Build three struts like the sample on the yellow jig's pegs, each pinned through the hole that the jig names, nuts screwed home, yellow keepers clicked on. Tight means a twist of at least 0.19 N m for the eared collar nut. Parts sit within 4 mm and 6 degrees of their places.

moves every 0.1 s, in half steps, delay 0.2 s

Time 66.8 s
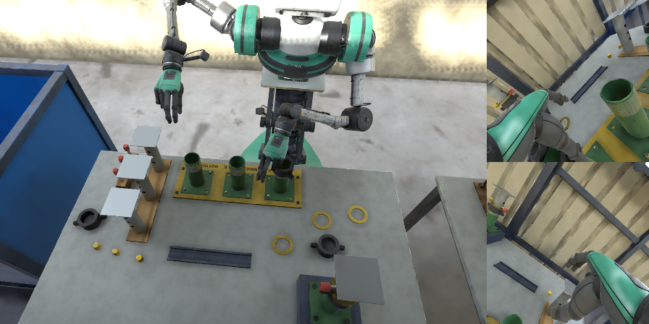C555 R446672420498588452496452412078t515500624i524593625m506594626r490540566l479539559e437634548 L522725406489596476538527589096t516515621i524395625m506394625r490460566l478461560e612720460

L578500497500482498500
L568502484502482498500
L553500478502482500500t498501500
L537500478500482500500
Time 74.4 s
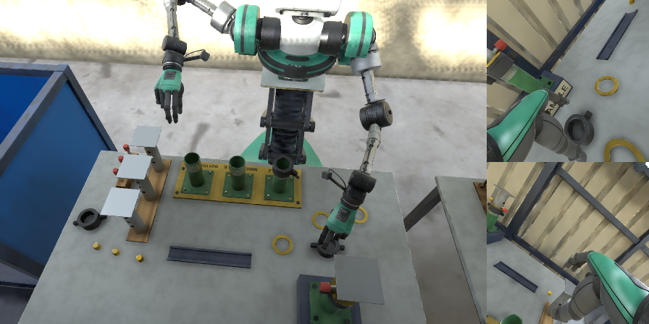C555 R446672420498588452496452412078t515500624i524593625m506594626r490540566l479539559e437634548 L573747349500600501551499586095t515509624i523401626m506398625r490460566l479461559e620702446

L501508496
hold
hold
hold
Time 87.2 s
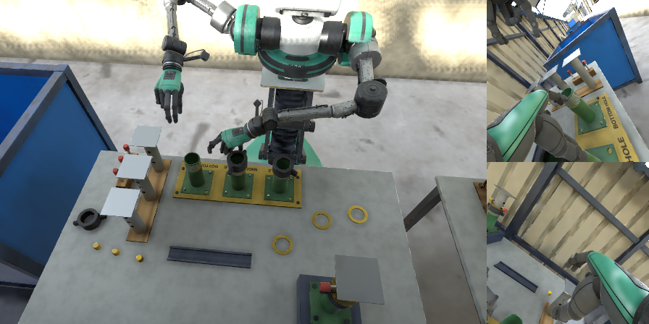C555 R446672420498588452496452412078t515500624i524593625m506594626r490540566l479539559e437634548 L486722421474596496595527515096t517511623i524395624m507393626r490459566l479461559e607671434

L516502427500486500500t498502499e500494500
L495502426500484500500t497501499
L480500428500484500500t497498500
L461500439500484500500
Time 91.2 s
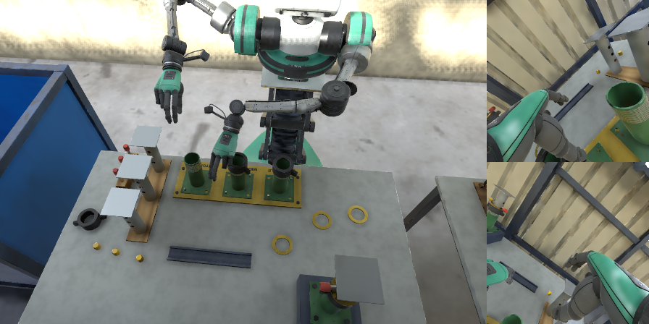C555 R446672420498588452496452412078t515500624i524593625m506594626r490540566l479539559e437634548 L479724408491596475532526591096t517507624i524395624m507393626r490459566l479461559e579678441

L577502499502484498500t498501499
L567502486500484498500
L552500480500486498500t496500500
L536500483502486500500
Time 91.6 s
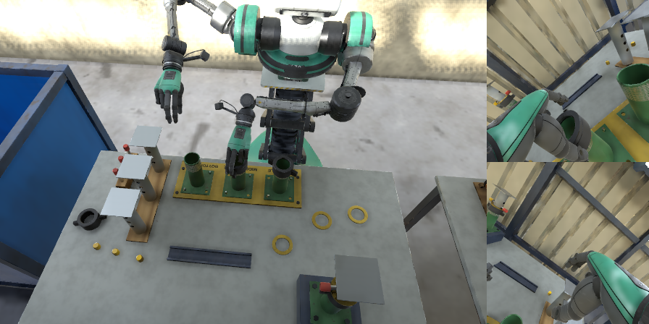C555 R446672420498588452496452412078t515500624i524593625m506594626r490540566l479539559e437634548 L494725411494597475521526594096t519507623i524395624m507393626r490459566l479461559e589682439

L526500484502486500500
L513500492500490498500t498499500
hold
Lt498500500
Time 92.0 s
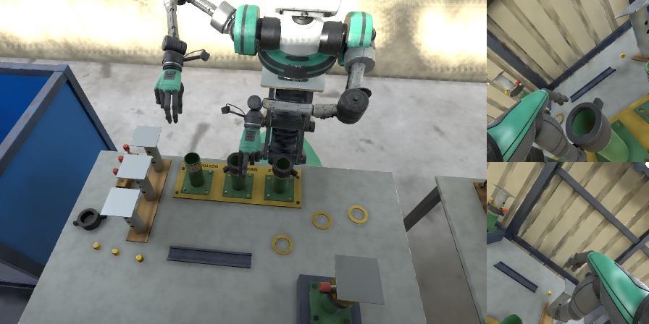C555 R446672420498588452496452412078t515500624i524593625m506594626r490540566l479539559e437633548 L501725407496597475512525596096t516508624i524395624m507393626r490459566l479461559e592683438

hold
Lt498500500
hold
L500500500
hold
L500502498
Lt500499500
L500500500
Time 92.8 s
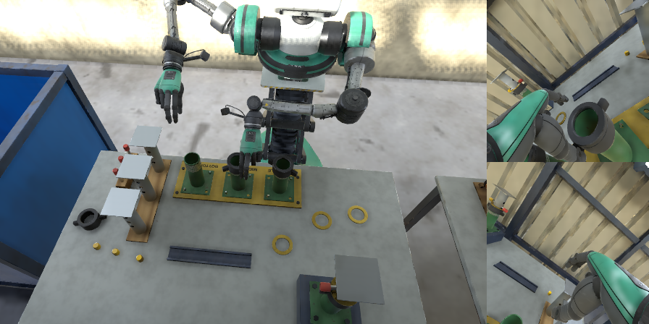C555 R446672420498588452496452412078t515500624i524593625m506594626r490540566l479539559e437633548 L501725407497597474512526596096t515509623i524395624m507393626r490459566l479461559e591683438

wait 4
Lt501500500
hold
hold
Lt500501500
Lt500503500
Lt499503500
Lt500503500
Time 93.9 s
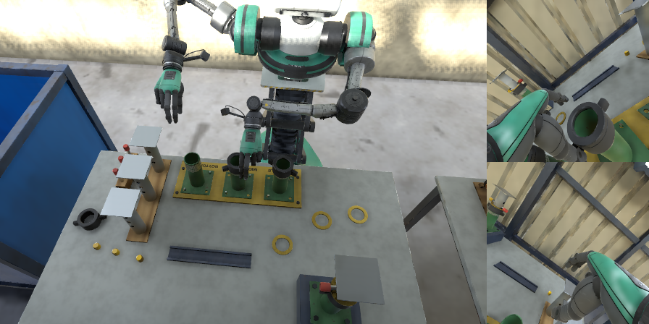C555 R446672420498588452496452412078t515500624i524593625m506594626r490540566l479539559e437633548 L501725407497597474512526596096t516509623i524395624m507393626r490459566l479461559e591683438

Lt500501500
Lt500495501i500501500m500501499
L496500503504500501500i500505501m500505500
L491500505510502501500t500496501
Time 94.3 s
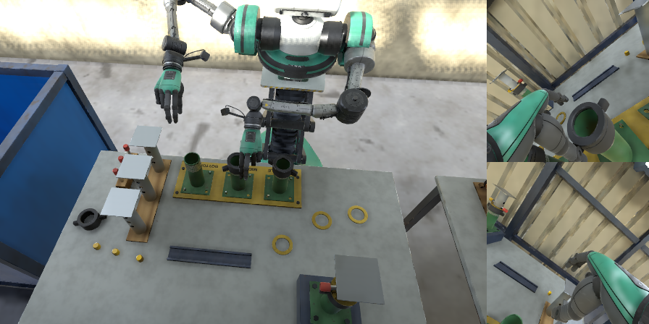C555 R446672420498588452496452412078t515500624i524593625m506594626r490540566l479539559e437633548 L501725407497597474512526596096t515512623i524395624m507393626r490459566l479461559e591683438

L483502510516502498500t500497501i500498500m500501501
L479502511520502497500t500491502i500499500m500503501r500500499l500500499
L476502514522502497500t500499500i500497499m500502500r500501500l500501500
L475502512522502497500t500494501r500500499e474484504
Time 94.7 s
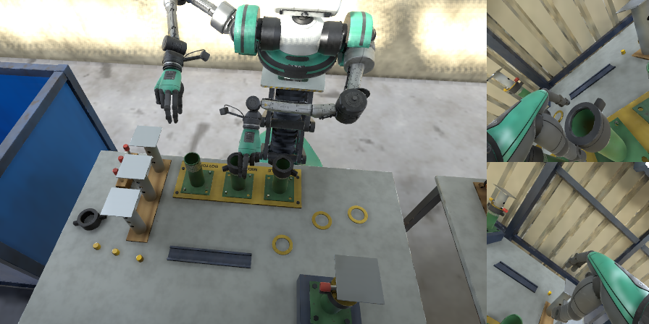C555 R446672420498588452496452412078t515500624i524593625m506594626r490540566l479539559e437633548 L499726409498598482513518598093t515507624i523400626m507397626r490459566l479461559e589683439

L477502511520502497500t501486502i500504501m500506500r500500497l500500498e476476501
L483500508518502497500t500503500i501496499m500500499r500500499l501500499e482478501
L489500508512502500500i501496498r500500501l500500501e490488501
Lt502510498
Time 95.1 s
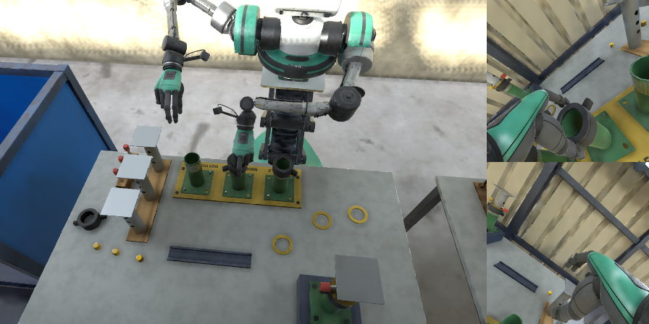C555 R446672420498588452496452412078t515500624i524593625m506594626r490540566l479539559e437634548 L494726412500600497514503599081t514499626i523404627m507402626r490460564l478461558e584680440

Lt501505499i500499499
Lt500501500i500501500m500502501
Lt500495500i500506500m500506500
Lt500496500
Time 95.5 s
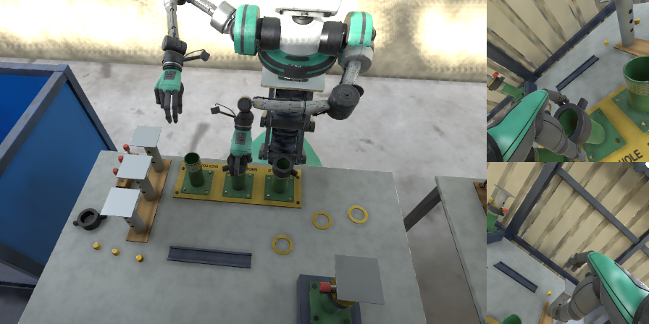C555 R446672420498588452496452412078t515500624i524593625m506594626r490540566l479539559e437633548 L493726413500600500515500599093t515508624i524399625m507400625r490460566l478461560e583679440

Lt500497500i500505500m500505500
Lt500497499i500505500m500505500
Lt500496500i500505500m500505500
Lt500496500i500505500m500505500
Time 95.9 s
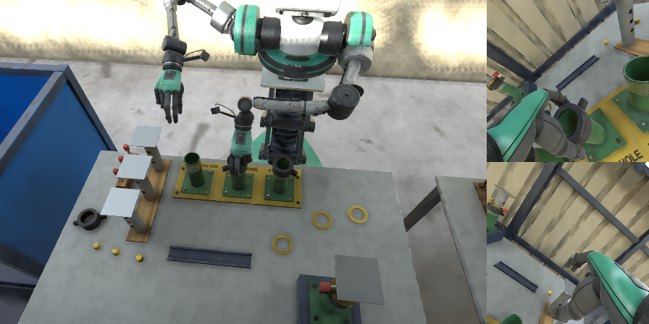C555 R446672420498588452496452412078t515500624i524593625m506594626r490540566l479539559e437633548 L493726412500600500515500599083t515503625i524406625m507406625r490460566l478461560e583679440

Lt500495500i500505500m500501500
Li499500500m500499500
Lt500496500i500499500m500499500
Li500503500m500502500
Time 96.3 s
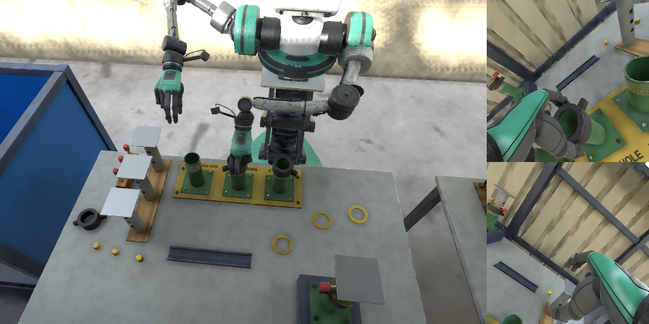C555 R446672420498588452496452412078t515500624i524593625m506594626r490540566l479539559e437633548 L493727412500600500515500599073t515498625i524410625m507409625r490460566l478461560e583679440

Lt501482500i500512500m500511499r500500498l501499498
Lt502467497i499520500m499518498r500500497
Lt502459493i498523498m499521496l501499497
L500498502500502500500r500500497l501500497
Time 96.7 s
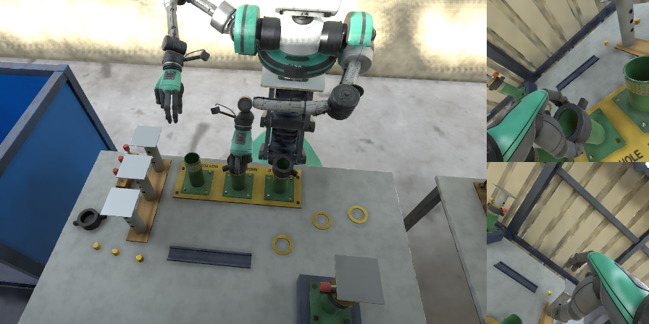C555 R446672420498588452496452412078t515500624i524593625m506594626r490540566l479539559e437633548 L493727412500600500515500599070t515495625i524411625m506410625r490460565l479461559e583679440

L500500500500524498500t503459492i498523497m500521496r500500497
L500500500500558500500i498523498l500500498
L502500500500582500500r500500497l500500498
L502500500500588500500e563498485
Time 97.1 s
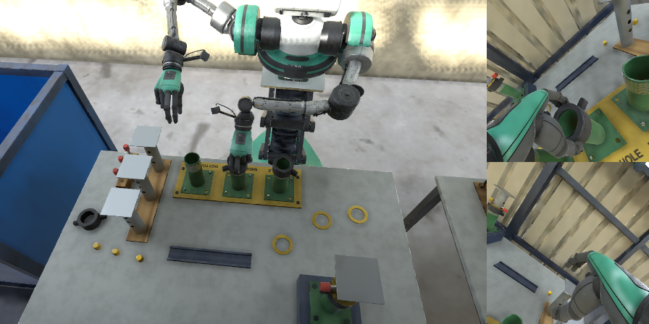C555 R446672420498588452496452412078t515500624i524593625m506594626r490540566l479539559e437633548 L493727412501600500525500597068t515494625i524412625m505411625r490460561l479461556e587679439

L500500500500588500500t502459492r500499497l500499498
L500500500500588502500
L500500500500582502500r500499498l500499498
L500500500500572502500
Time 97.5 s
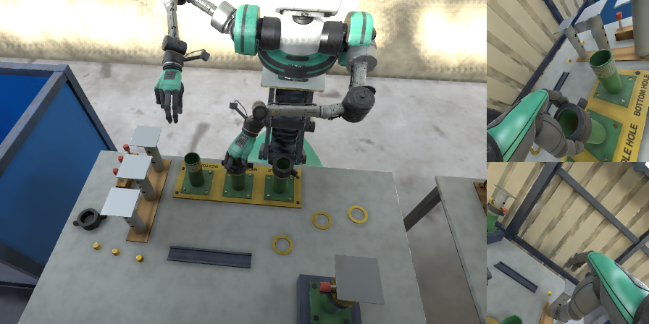C555 R446672420498588452496452412078t515500624i524593625m506594626r490540566l479539559e437633548 L493727412501600500576499565068t517495625i524412625m505412625r490459558l479460553e598680436

L500500500500566500500t497459492r500499498l500499498
L500500502500564500500
L500500500500548502500t491460492r500499499
L500500500500526502500t486460492m503518497r500499499
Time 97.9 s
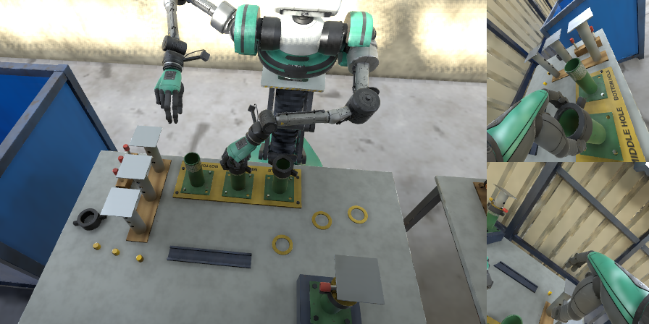C555 R446672420498588452496452412078t515500624i524593625m506594626r490540566l479539559e437633548 L493727412500600500598499522066t524494625i523413625m504413625r490458556l478459551e598681437

L502500500t482460492
Lt479459491
hold
Lt488471496i501515499m502512498
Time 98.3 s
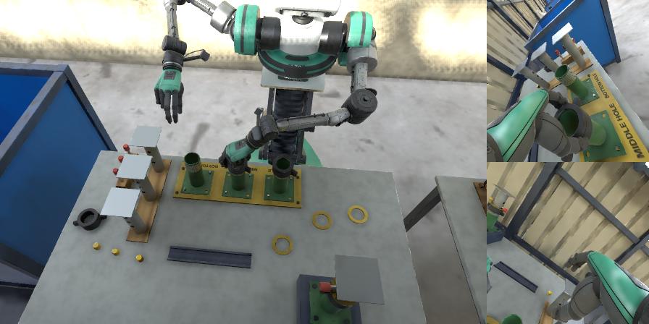C555 R446672420498588452496452412078t515500624i524593625m506594626r490540566l479539559e437633548 L493727413500600500600500508065t528493624i522413625m504414625r490457555l478458551e598682437

Lt496494500i500503500m501503500
Lt501501500i500499500m500499500
Lt500502500i500499500m500499500
Lt499502500i500499500m500498500
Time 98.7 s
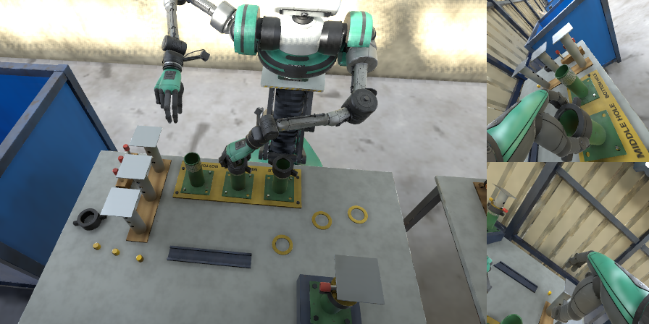C555 R446672420498588452496452412078t515500624i524593625m506594626r490540566l479539559e437633548 L493727412500600500600500508067t530494624i522411625m504413625r490457555l478458551e598682437

Lt499502500i500498500m500498500
Lt496507500i500494500m501493500r500501502l500501501
Lt491511500i501487500m502488500r500501503l501503503
Lt490511500i501491500m502489500r500502507l501502505
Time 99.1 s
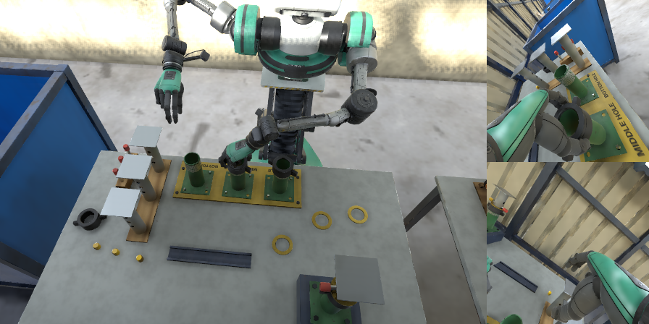C555 R446672420498588452496452412078t515500624i524593625m506594626r490540566l479539559e437633548 L493727412500600500600500506074t528498624i522408625m504409625r490458556l478459551e598682437

Lt491506500i501495500
Lt494502500m501498500
Lr500500502l500499503
L500498500r500500502
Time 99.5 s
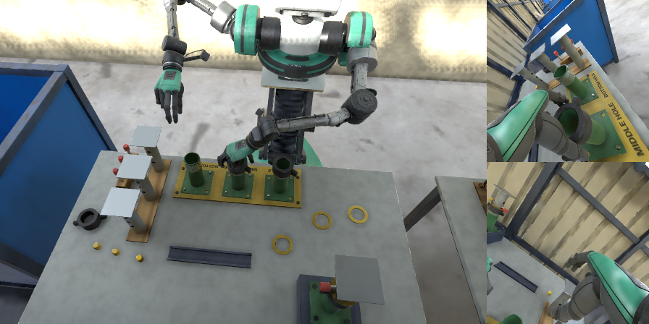C555 R446672420498588452496452412078t515500624i524593625m506594626r490540566l479539559e437633548 L493727412500600500600500506095t517508624i523398625m506399625r490460562l479461556e598682437

hold
Lr500500502l500500501
Lr500500502
Ll500501501
Rt500499500i500501500m500501500
R495506495t500493500i500507500m500506500 L500486500t499500500
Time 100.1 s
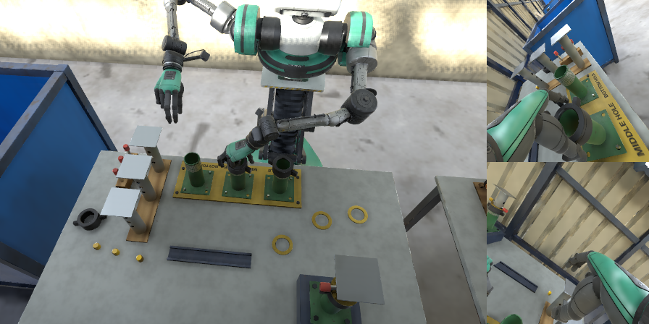C555 R446672420498588452496452412078t515500624i524593625m506594626r490540566l479539559e437633548 L493727412500600500600500506095t516508624i523398626m506398625r490460566l478460559e597682437

R490518487t500491500i500505501m500508500 L498468500500496500500
R480538473502500500500i500505501 L506442499498490502500e515468490
R470556462506502499500i500503500 L518422499497482505500e533460487
R465566454510504499500 L542410496495476507500e559458488
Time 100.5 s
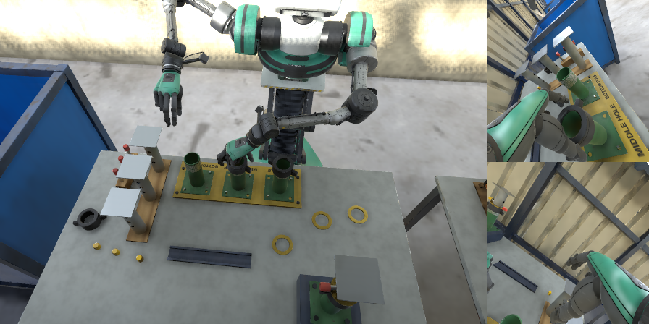C555 R444676417498588452496452412094t515492624i524600626m506601626r490540566l479539559e435636545 L493721412499600500600501509095t515508624i523398626m506398625r490460566l478461559e598679436

R467568454512506498500 L564410495495474509500
R473558464510506499500 L584420492493474509500
R480542475508506499500 L594430491493474509500
R488522486504504499500 L600438490493474507500
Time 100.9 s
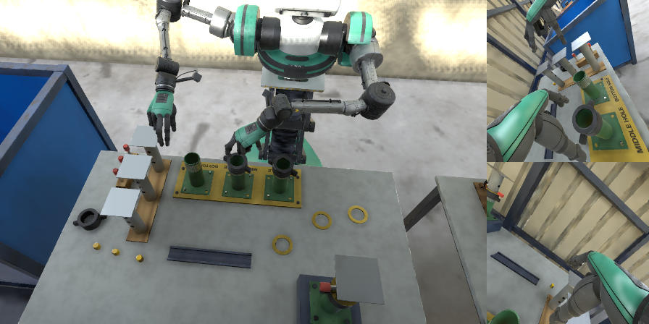C555 R437689409498591460492460409096t515491624i524602626m506602626r490540566l479539559e429647534 L504704411494600495596507526095t515508624i523398626m506398625r490460566l478461559e613672435

L604446489493472507500e600480520
L607452489493472507500e599482528
L609456488495474507500e598486536
L609460488495474507500e597490545
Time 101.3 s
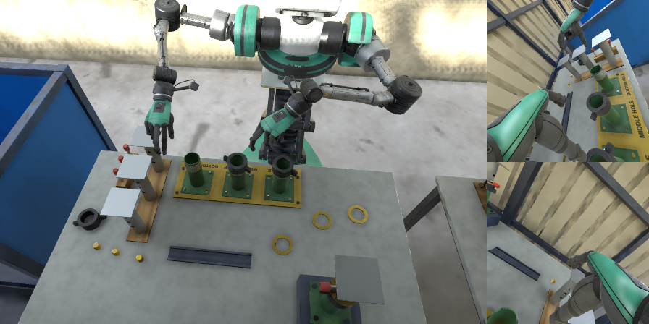C555 R435692407498592461491461408096t515491624i524602626m506602626r490540566l479539559e427651532 L525692409489599488589515543095t515508624i523398626m506398625r490460566l478461559e633668438

L611466488495474507500
L611468488493474507500
R500500500 L613470488493474507500
L613474488493474507500
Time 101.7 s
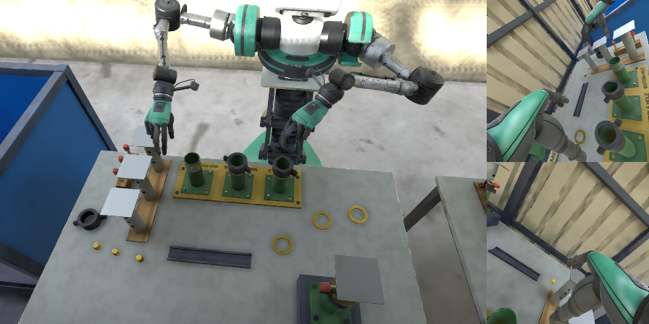C555 R436692407498592461491461408096t515491624i524602626m506602626r490540566l479539559e427651532 L546685406486597481579522557095t515508624i523398626m506398625r490460566l478461559e652667449

L615476486493474507500
L615478486493474507500
L613478486493474507500
L613480488495474507500
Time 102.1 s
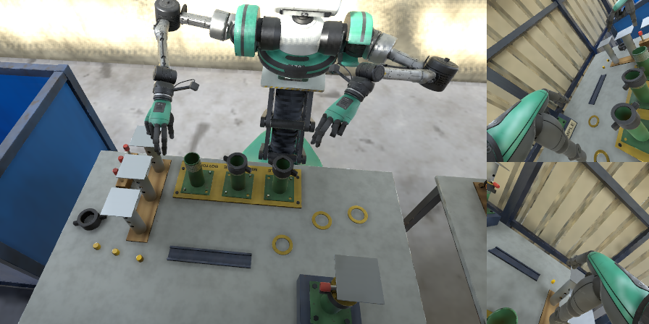C555 R436692407498592461491461408096t515491624i524602626m506602626r490540566l479539559e427651532 L569679403485595473566530569095t515508624i523398626m506398625r490460566l478461559e668666465

L613482488495474507500
L613484488493474507500
L613486488493474507500
L613486488493474507500
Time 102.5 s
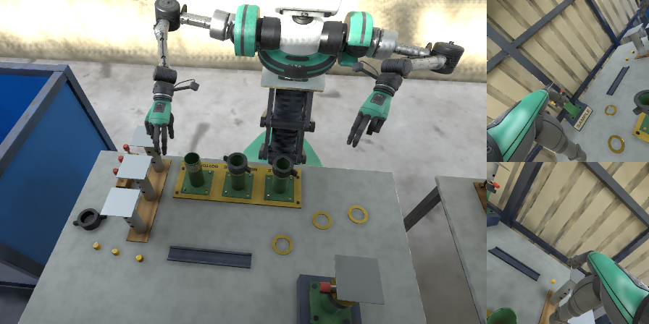C555 R436692407498592461491461408096t515491624i524602626m506602626r490540566l479539559e427651532 L592676400485593466550537578095t515508624i523398626m506398625r490460566l478461559e678663484

L613488488493474509500e517488589
L611490486491474507500
L609492486491474507500
L589496489495478507500
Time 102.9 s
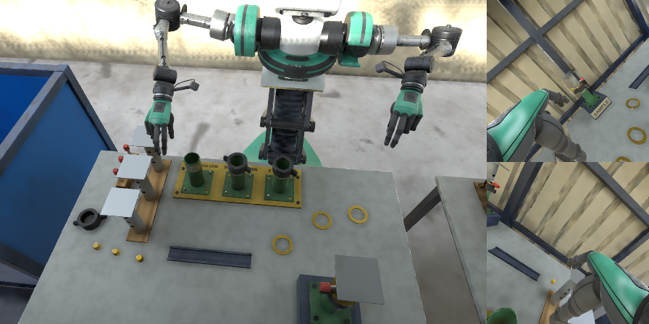C555 R436692407498592461491461408096t515491624i524602626m506602626r490540566l479539559e427651532 L615673397486590458533544584095t515508624i523398626m506398625r490460566l478461559e681660502

L566496493497484505500
L536498497498492502500
R500500500 L516500498498496500500
hold
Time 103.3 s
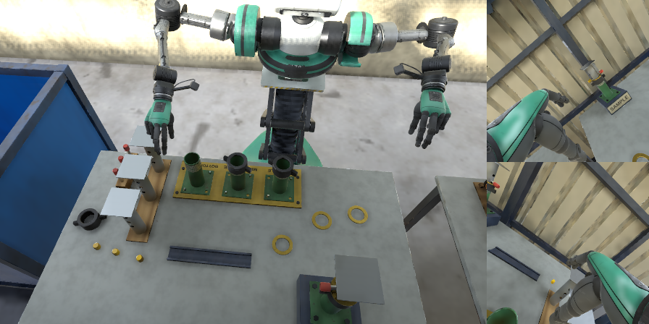C555 R436692407498592461491461408096t515491624i524602626m506602626r490540566l479539559e427651532 L629672395488588454521547585095t515508624i523398626m506398625r490460566l478461559e681659511

hold
hold
B500496500
B503486500
B506473500
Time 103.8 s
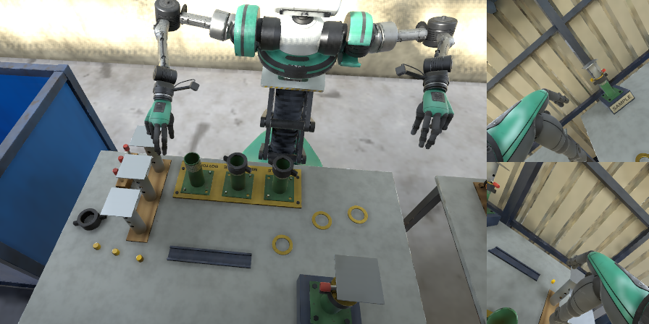C555 R436692407498592461491461408096t515491624i524602626m506602626r490540566l479539559e427651532 L630673395488588453521548585095t515508624i523398626m506398625r490460566l478461559e681659511

B509460500
B511450500
B514442500
B515437500
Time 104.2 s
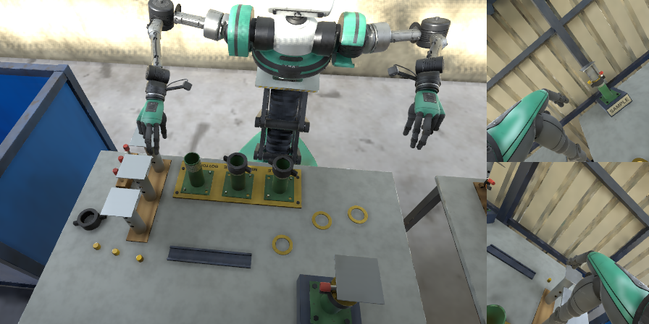C555 R424692406497592461491461408096t515491624i524602626m506602626r490540566l479539559e412651531 L618673394488588453521548585095t515508624i523398626m506398625r490460566l478461559e666659510

B515434500
B515434501
B515437501
B513444500
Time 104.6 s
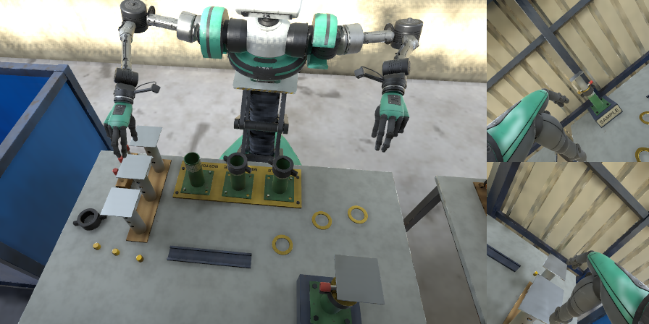C555 R397692404498592461491461408096t515491624i524602626m506602626r490540566l479539559e386651528 L591673392488588454521548585095t515508624i523398626m506398625r490460566l478461559e640659507

B511453500
B508464500
B505477500
hold
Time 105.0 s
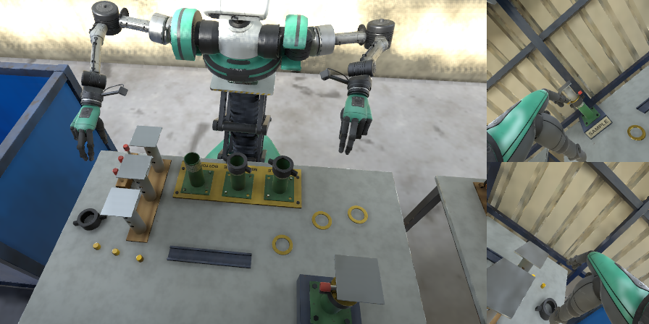C555 R375693402498592461491461408096t515491624i524602626m506602626r490540566l479539559e366651526 L569672390489588453521548585095t515508624i523398626m506398625r490460566l478461559e620659506

hold
hold
hold
hold
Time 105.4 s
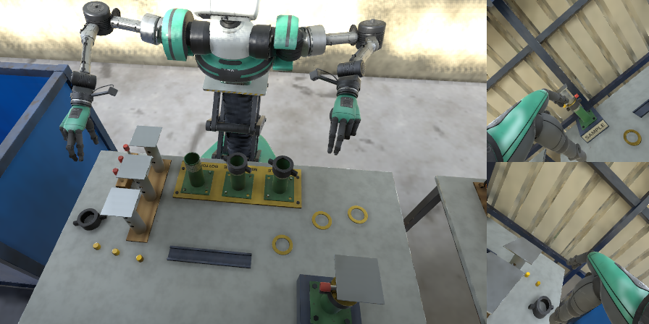C555 R372692402498592461491461408096t515491624i524602626m506602626r490540566l479539559e363651526 L566673390489588453521548585095t515508624i523398626m506398625r490460566l478461559e617659506

hold
hold
hold
R495512491504502499500
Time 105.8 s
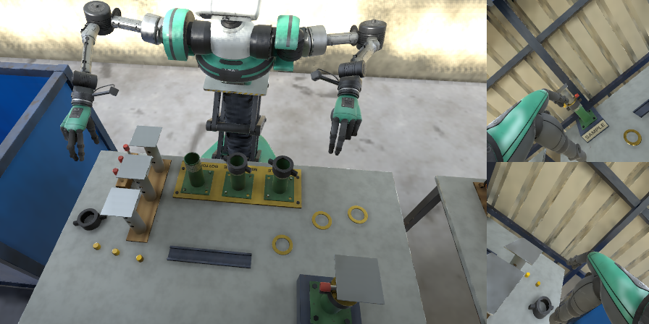C555 R371692402498592461491461408096t515491624i524602626m506602626r490540566l479539559e363651526 L565672390489588453521548585095t515508624i523398626m506398625r490460566l478461559e617659506

R485532478508506499500
R470560462514508498500
R461578451518510497500
R458592445522512497500
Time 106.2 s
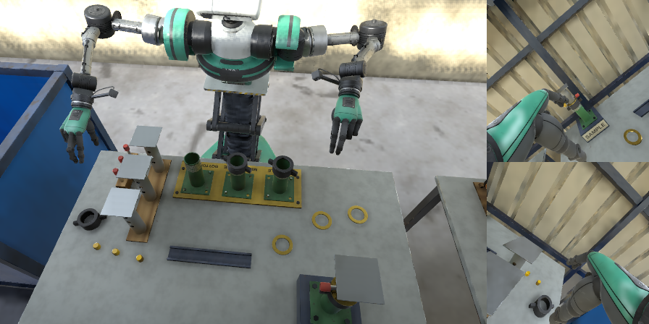C555 R370696399498594465488465407096t515491624i524602626m506602626r490540566l479539559e362662521 L566673390489588453521548585095t515508624i523398626m506398625r490460566l478461559e617659506

R462596445522514497500
R464598445522514499500
R464600445522512499500
R462602445522512499500
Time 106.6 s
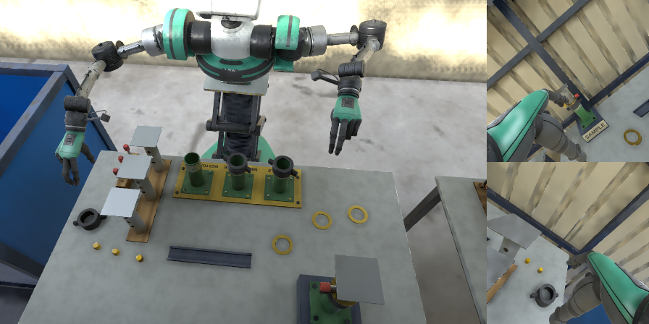C555 R361715389499598480480480404096t515491624i524602626m506602626r490540566l479539559e367688504 L565673390489588453521548585095t515508624i523398626m506398625r490460566l478461559e617659506

R462602447520512499500
R463600451518510499500
R467594456512508502500
R475576467507504503500
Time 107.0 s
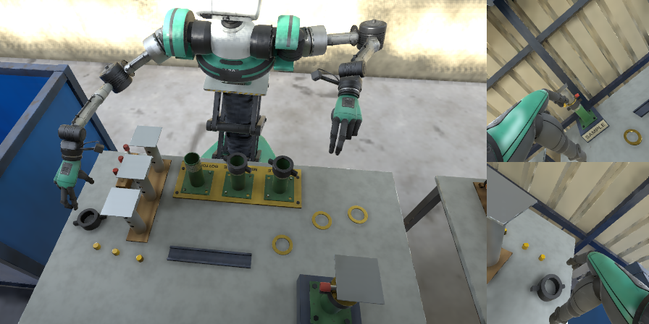C555 R354736379501600495472496404096t515491624i524602626m506602626r490540566l479539559e376695486 L566673390489588453521548585095t515508624i523398626m506398625r490460566l478461559e617659506

R481552478
R486524488
R493508495
hold
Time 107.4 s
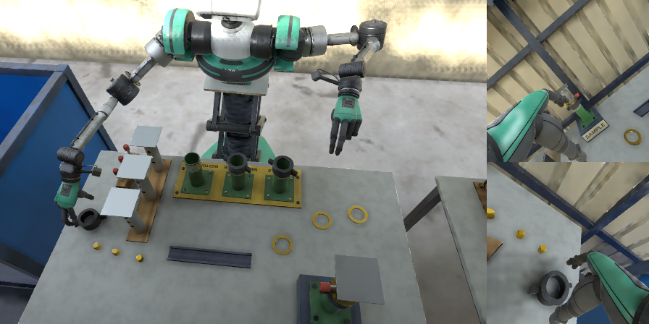C555 R350751373501600501470501405096t515491624i524602626m506602626r490540566l479539559e383696476 L566673390489588453521548585095t515508624i523398626m506398625r490460566l478461559e617659506

hold
hold
hold
hold
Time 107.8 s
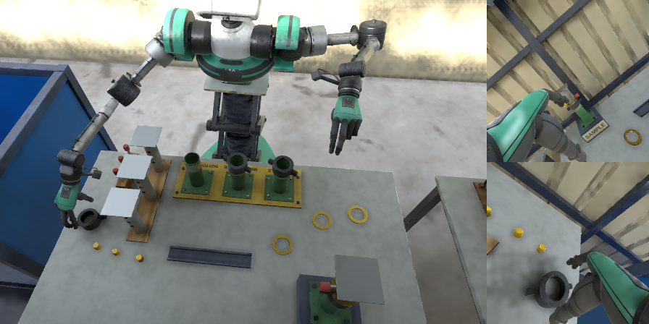C555 R350751373500600500470500405096t515491624i524602626m506602626r490540566l479539559e383696476 L566673390489588453521548585095t515508624i523398626m506398625r490460566l478461559e617659506

R498498498
hold
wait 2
R502512500500502500500
R502526502500504500500
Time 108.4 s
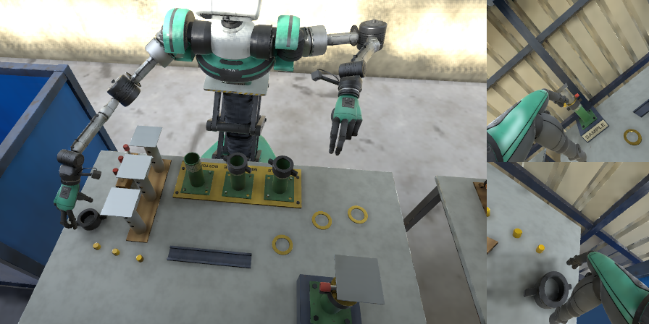C555 R349751373500600500470500405096t515491624i524602626m506602626r490540566l479539559e384696475 L566673390489588453521548585095t515508624i523398626m506398625r490460566l478461559e617659506

R504542501500504500500
R502544502500504500500
R502542500
R500534500
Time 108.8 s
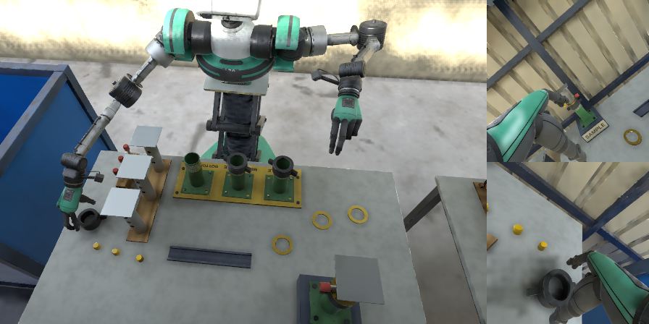C555 R350758373500600500468500405096t515491624i524602626m506602626r490540566l479539559e386698474 L566673390489588453521548585095t515508624i523398626m506398625r490460566l478461559e617659506

R500520500
hold
hold
Rt500504501i500499500m500498500
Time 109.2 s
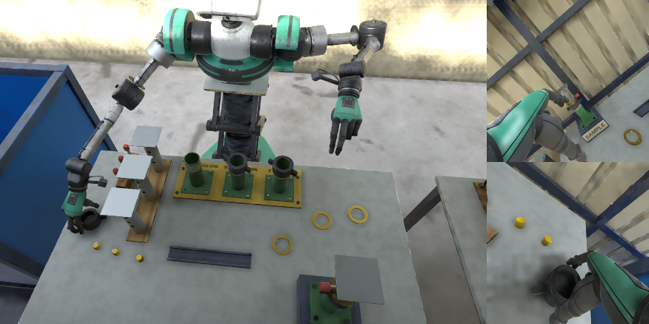C555 R350763373500600500467500406096t515491624i524602626m506602626r490540566l479539559e388698473 L566673390489588453521548585095t515508624i523398626m506398625r490460566l478461559e617659506

Rt500506501i500497500m500496500
Rt500505500
Rt500503500i500496500m500496500
Rt500503500i500496500m500496500
Rt500504500i500496500m500496500
